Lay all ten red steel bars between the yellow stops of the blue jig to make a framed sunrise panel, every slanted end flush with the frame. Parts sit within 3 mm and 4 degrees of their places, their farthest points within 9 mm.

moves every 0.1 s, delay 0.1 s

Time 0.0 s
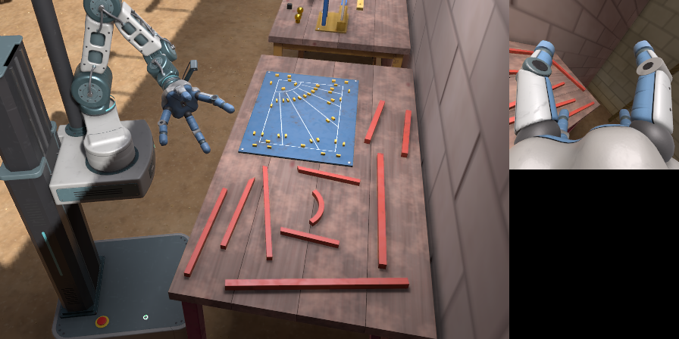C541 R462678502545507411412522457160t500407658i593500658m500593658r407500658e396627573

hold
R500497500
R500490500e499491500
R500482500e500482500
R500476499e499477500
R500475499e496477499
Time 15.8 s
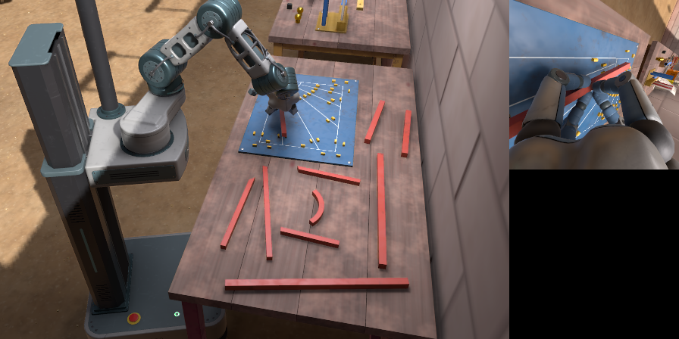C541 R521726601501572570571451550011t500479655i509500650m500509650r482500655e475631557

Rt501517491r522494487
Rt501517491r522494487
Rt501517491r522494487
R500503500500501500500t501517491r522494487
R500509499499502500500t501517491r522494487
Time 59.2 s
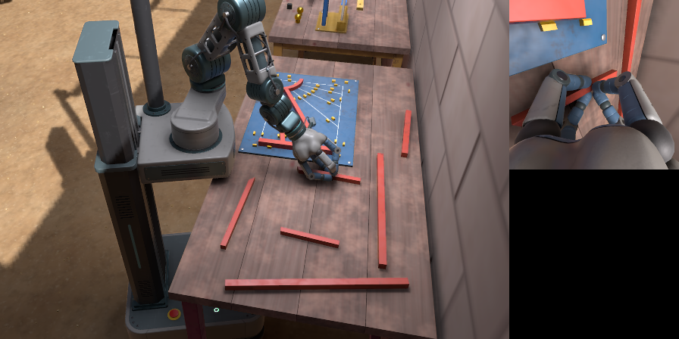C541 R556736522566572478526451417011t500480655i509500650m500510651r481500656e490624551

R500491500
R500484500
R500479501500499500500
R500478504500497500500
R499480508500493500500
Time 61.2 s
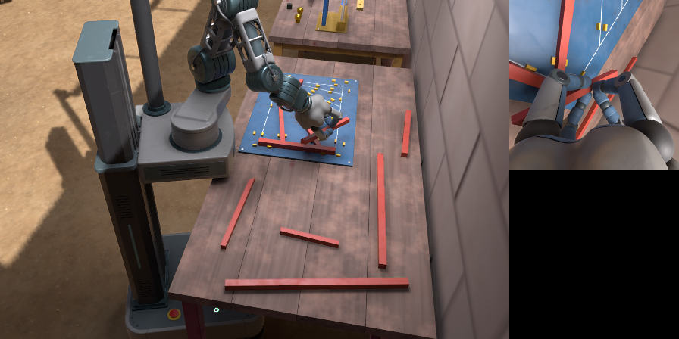C541 R556720562554572543584451477011t500480655i509500650m500510651r481500656e487618554

R501498526500480500500r527499483e516502498
R501499526500480500500r527499483
R501499526500481500500r527499483
R501499526500481500500t500516491r527499483
R501499526500480500500r527498483
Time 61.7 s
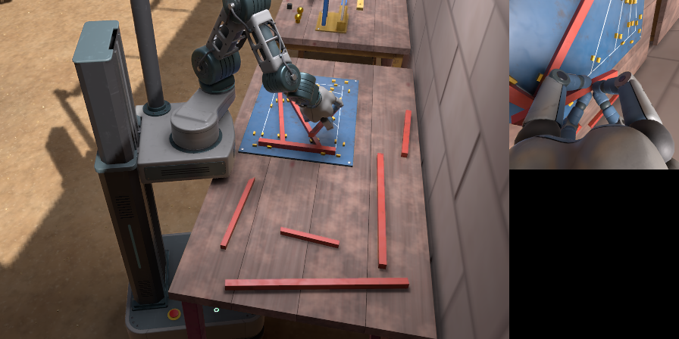C541 R556719576536572559587451507011t500480655i509500650m500510651r481500656e495620554

R501500526501480500500r527498483
R502500526501481500500r527498483
R502501526500481500500t500516492r527498483
R501501527500481500500r527498483
R501501527500481500500r527498483
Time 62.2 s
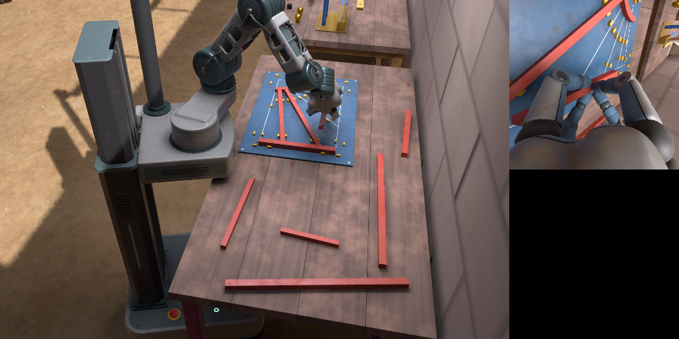C541 R556720589515572568580451534011t500480655i509500650m500510651r481500656e503623555

R501501526500481500500r527498483
R502501526500481500500r527498483
R502501527500481500500r527498483
R502502527501481500500r527498483
R501502527501481499500r527498483
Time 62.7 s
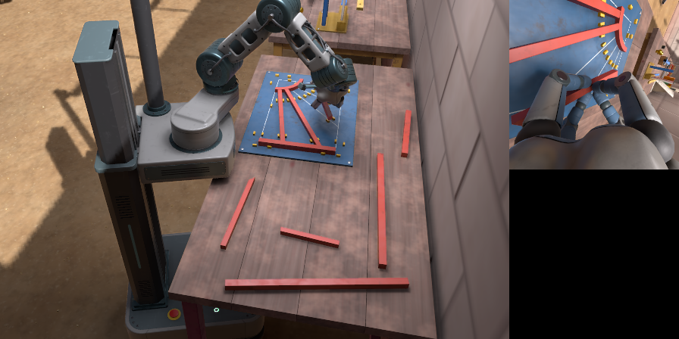C541 R556721604488572568561451562011t500480655i509500650m500510651r481500656e517629560

R501502527500480499500r527498483
R501503527500480500500r527498483
R502503528500481500500r527498483
R502503527501481500500r527498483
R501503528501481500500r527498483
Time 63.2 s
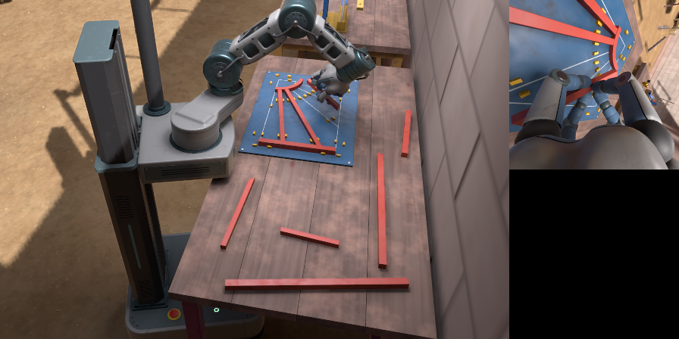C541 R556722619465572560535451580011t500480655i509500650m500510651r481500656e530637568

R501504527500482500500r527498483
R501505524500483500500r527498483
R501506521501486500500r527498483
R501507515501490500500r527497483
R500506510501493500500r527497483e512509505
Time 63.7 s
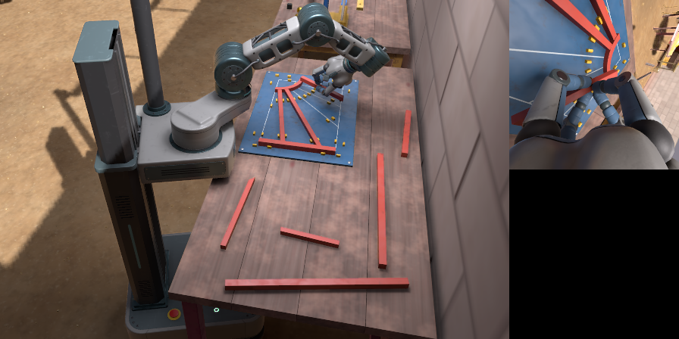C541 R556725630450572548512451586011t500480655i509500650m500510651r481500656e542647576

R500503505r527497483
R501501501r527497483
Rr527497483
Rr527497483
Rr527497483
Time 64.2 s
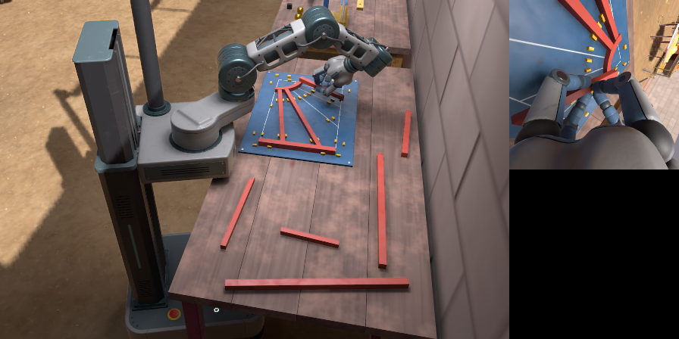C541 R556726631448572547510450586011t500480655i509500650m500510651r481500656e544648576

Rr527497483
Rr527497483
Rr527497483
Rr527497483
Rr527497483
R499503500499500499500r527497483
R497509501498501498500r527497483
R496513502498502498500r527497482
R497514501r527497482
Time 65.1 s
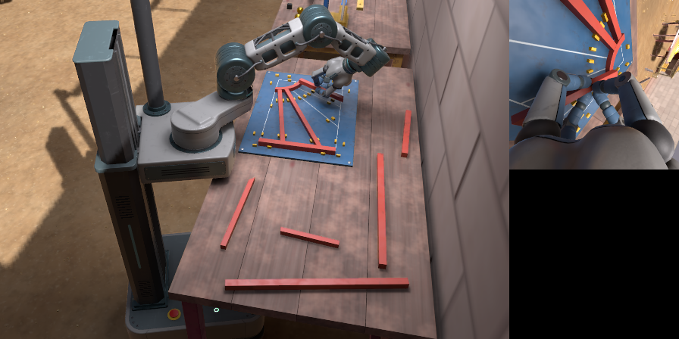C541 R555729632450573546510452587011t500480655i509500650m500510651r481500656e542647578

R500513500r527497483
R500510500t501516492r527497483
R499507501t501516492r527497483
R498504501t501516492r527496483
R499502500t501516492r527496483
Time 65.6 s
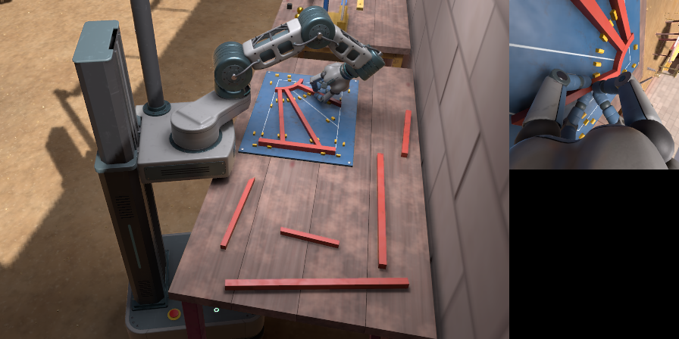C541 R555734632451574546510452587011t500480655i509500650m500510651r481500656e541649579

R500501500t501516492r527496483
R500500500t501516492r527496483
Rt501516492r527496483
Rt501516492r527496483
Rt501516492r527496483
Rt501516492r527496483
Rt500509496i492500495m500492495r516498492
R500499500t500501500i499500500m500499500r502500500
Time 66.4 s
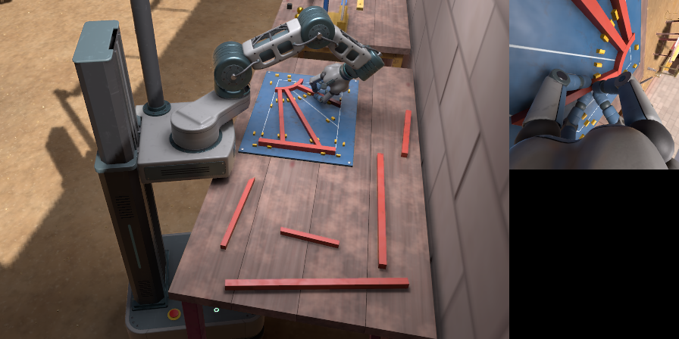C541 R555735632451574546510452587011t500480655i509500650m500510651r481500656e541649579

R500498500t500498500i502500500m500502500r498500500
R500498500t500496500i504500500m500504500r497500500
R500497500r497500499
R500495500t500498500i502500500m500502500
R500491500
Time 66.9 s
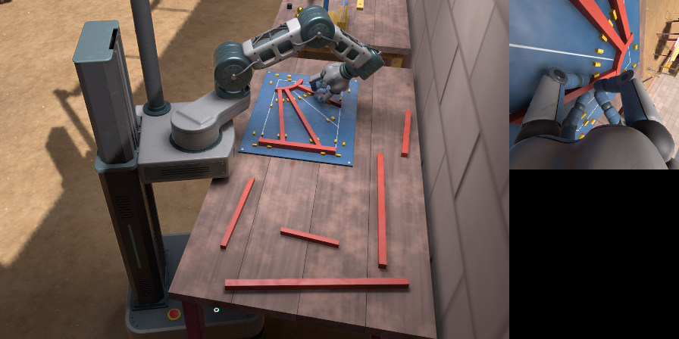C541 R555733632451574546510452587020t500475656i513500651m500514651r476500656e541648579

R500487499i503500501m500503501r499500500
R500483495500501500500t500498501i509500504m500508504r497500501
R498481487500504500500t500497501i512500505m500511505r496500501
R497483475500508501500t500491501i517500505m500516504r491500501
R496488463500512501500i514500504m500513503r492500501
